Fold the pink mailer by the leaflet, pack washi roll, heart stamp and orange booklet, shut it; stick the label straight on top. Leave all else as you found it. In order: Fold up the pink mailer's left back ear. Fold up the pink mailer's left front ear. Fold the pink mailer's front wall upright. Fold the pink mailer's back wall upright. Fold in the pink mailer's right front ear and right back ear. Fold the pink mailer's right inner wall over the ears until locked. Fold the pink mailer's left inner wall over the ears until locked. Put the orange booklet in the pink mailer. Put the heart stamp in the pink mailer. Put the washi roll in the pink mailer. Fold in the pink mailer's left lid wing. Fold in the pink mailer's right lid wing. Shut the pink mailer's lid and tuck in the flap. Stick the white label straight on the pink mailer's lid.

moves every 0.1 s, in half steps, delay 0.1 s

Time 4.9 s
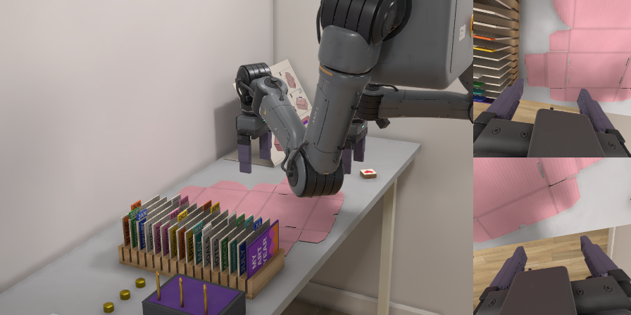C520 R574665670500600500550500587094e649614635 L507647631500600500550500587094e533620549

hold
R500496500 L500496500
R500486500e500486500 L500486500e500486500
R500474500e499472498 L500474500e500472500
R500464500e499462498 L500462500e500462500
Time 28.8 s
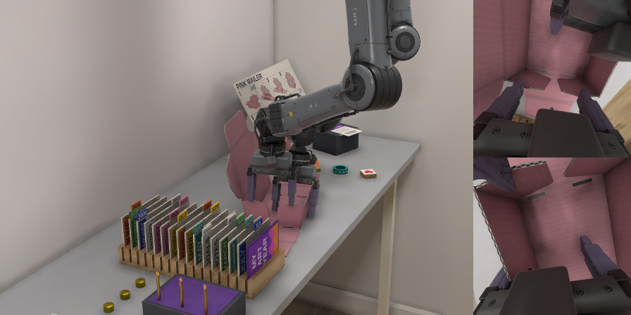C520 R533693659489596476407498536093e608585697 L517676640498600500596502472093e564583572

L521532494
L522534495
hold
hold
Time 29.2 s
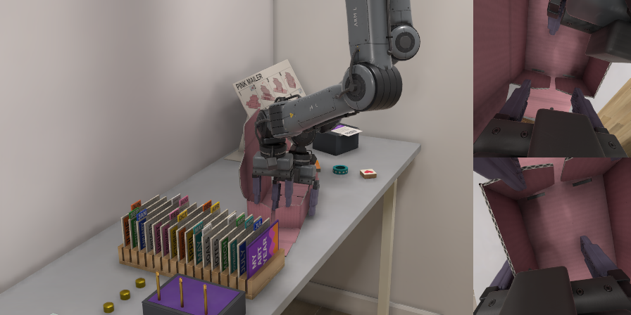C520 R533693659489597476407498536093e608585697 L518677640499600500596501473065e564583572

hold
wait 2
R518494516e501498492 L515526496
R519464533494500487500
R519464562486504496500 L515528496
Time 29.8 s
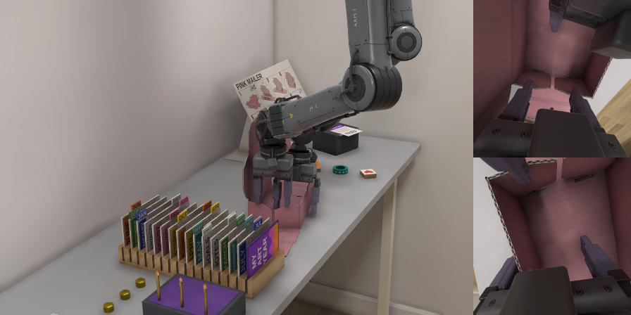C520 R534691662492597476407502536094e609585696 L518677640499600500596501473064e564584572

R527488584481506505500
R534502596479508509500
R532502596480508511500
R530502597480508511500
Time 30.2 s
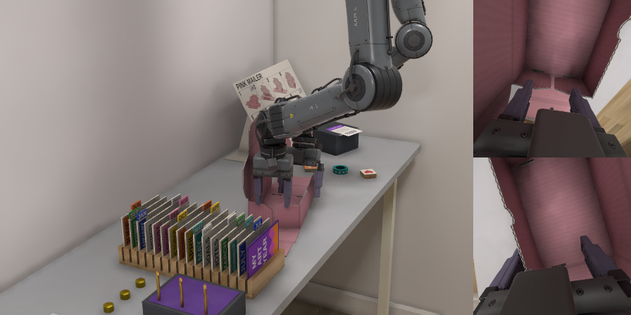C520 R540688682485591462409502541094e619584698 L518677640499600500596501473064e564584572

R531504598480508511500e493506526
R530504597482508512500
R528502591482510512500
R500500570488512507500
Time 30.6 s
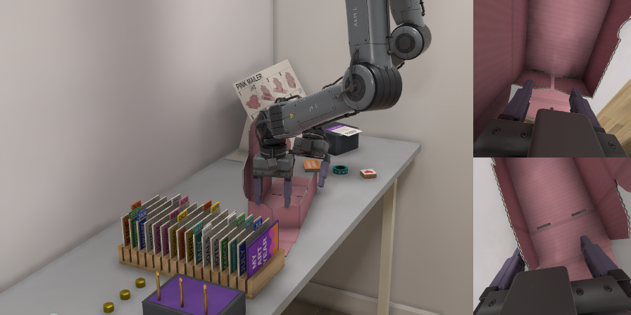C520 R545688701475584452411500546094e618585703 L518677640499600500596501473064e564584572

R473500540496516501500
R456502518500522500500
R451502509500524500500
R456502500500520500500
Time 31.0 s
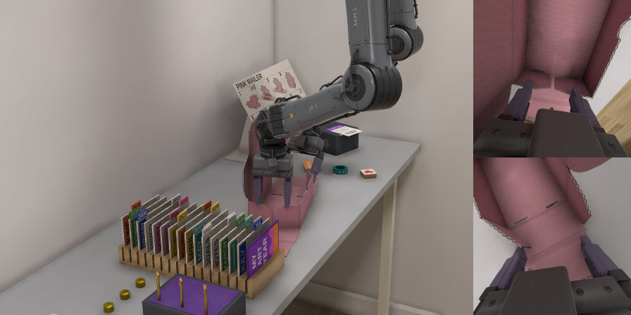C520 R538688709466582453419500559094e613586708 L518677640499600500596501473064e564583572

R465502495502514499500
R478502489502494499500e476502499
R487500485500472500500e468504521
R497500484500464500500
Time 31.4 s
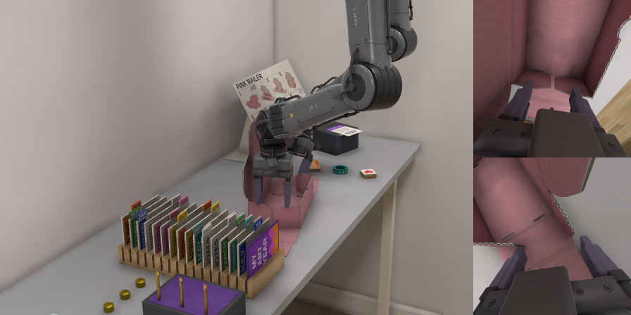C520 R530688708466582454420500560094e609587707 L518677640499600500596501473064e564583573

R510502484500464500464
R532502479500464500500
R548502476500466497500 L515528496
R539502478505476496500
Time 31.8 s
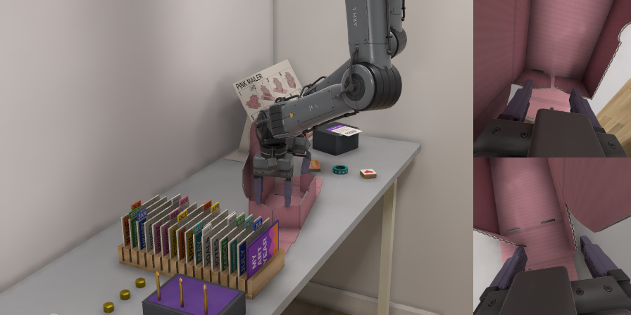C520 R533688704479582447407499536093e604587713 L518677640499600500596501472065e564583572

R517502476509490495500
R501502466515498493500
R493502454521500494513
R490502434522498492500
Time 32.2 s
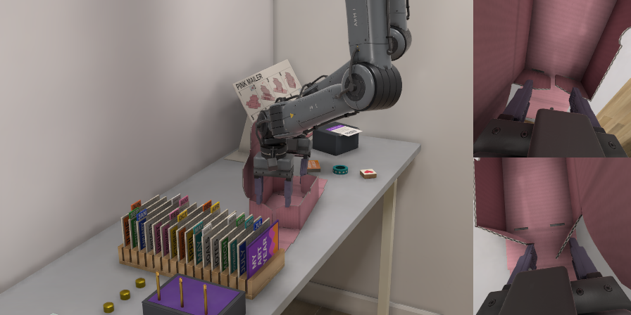C520 R534688700486588454404500529057e607587712 L518677640499600500596501472064e564583572

R487504420524498491533
R483506406526498491500
R489510398531494488535
R504512407528490487500e485502491
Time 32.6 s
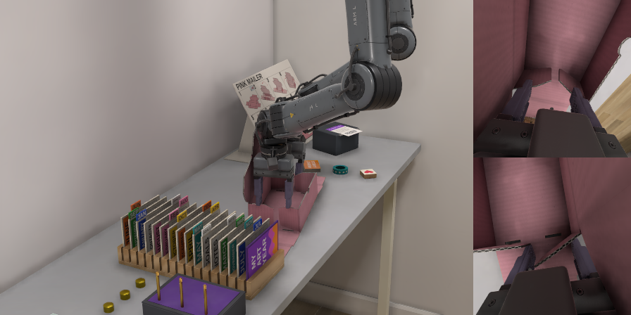C520 R529687692488594469406499533070e610586706 L518677638499600497596500473067e564583571

R503504495500500500500 L501500492500500500500
hold
hold
R494500499510496500475 L498506501
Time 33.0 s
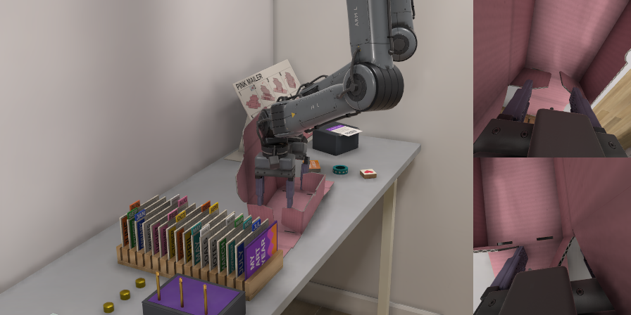C520 R530687690487593465406500534091e610587705 L519676636499600495596499473066e564583570

hold
R500504497507498499500
hold
hold
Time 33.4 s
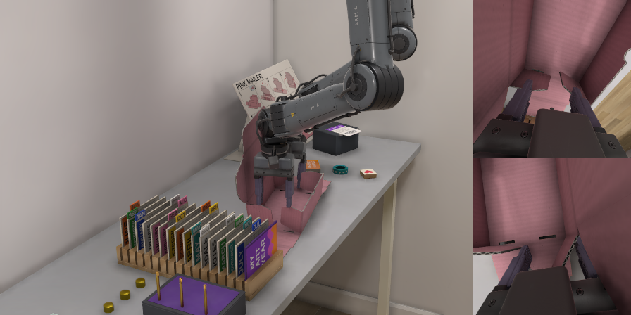C520 R530687691488594467406500534069e610586706 L518676637499600496596500473066e564583571

hold
hold
hold
hold
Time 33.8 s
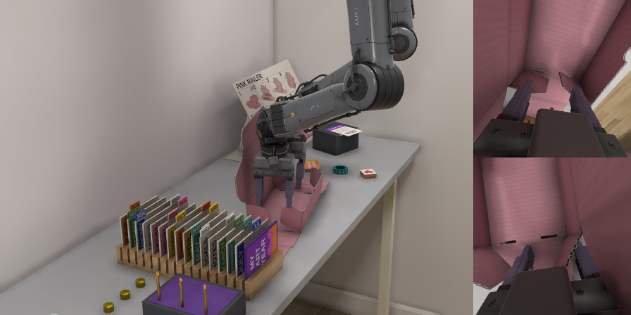C520 R530687691488594467406500534067e610586706 L518676637500600496596499473066e564583571

R500502503504498502524 L503512495
R504502512 L505518493500502500478
R508502522 L508520491503510500500
R511502530 L510520490506516501500
R515498544 L511524488504512499500
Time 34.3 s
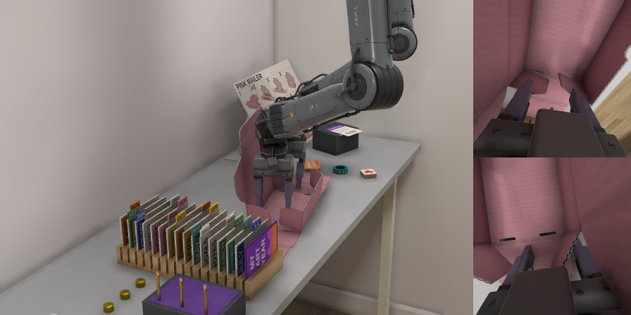C520 R530687693488594468406499534066e611586707 L518676636499600498596500471065e564583571

R523498554500500500516 L513528487502508499500
R535502533493504504500 L512524490
R544508500484506505500e521494488 L511522488500504500500
R548510474485504504500e524492478 L511524488
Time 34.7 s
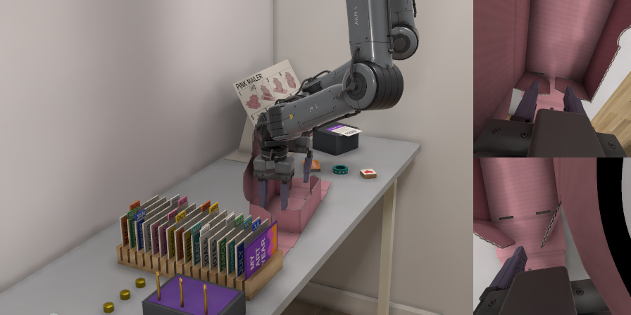C520 R534687702486593467406498534093e614586709 L518678636499600500594501465044e564582569

R539506466490502503500 L512524490500504497500
R525502474 L512526490
hold
hold
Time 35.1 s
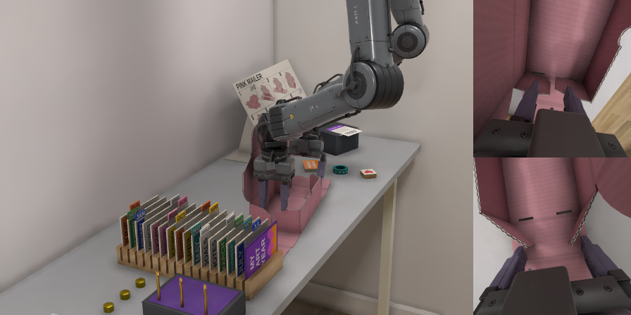C520 R542688697483590459407499536093e618584706 L518678636498600502594502465044e563582568

hold
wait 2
R506502501
hold
R506500501
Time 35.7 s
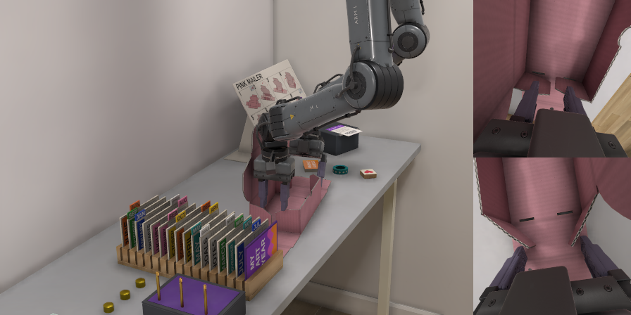C520 R543688697483590459407499536093e618584706 L518678636498600502593502465044e563582568

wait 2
R504502499
R503502495497500500460 L512526490497504497500
R502500483491502502460 L514526491497506497500
R499500480491502502460 L515526496497508497500
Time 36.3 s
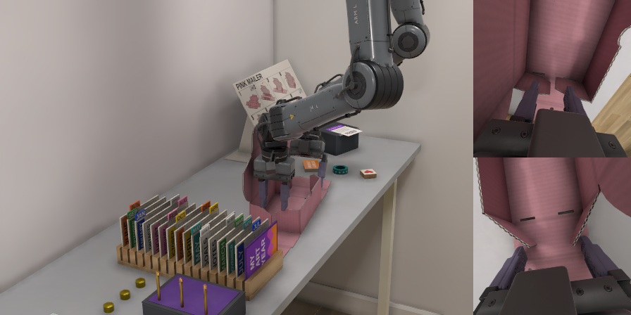C520 R543688697483589459407499536093e618584706 L518678636498600501593502464044e563582568

R500500484496500501460 L515526496499510496500
R501500492498500501472 L516526497499510496500
R502500493 L516526500
R503500495 L516526500500508497500
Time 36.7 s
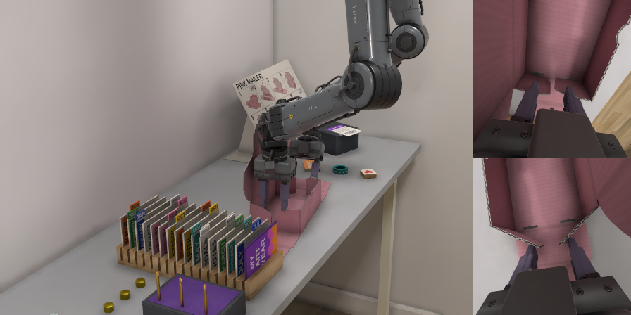C520 R542688693481587455407499537053e617585705 L518678636498600500592502462044e562582569

R503500497
hold
L516524500501506494500
hold
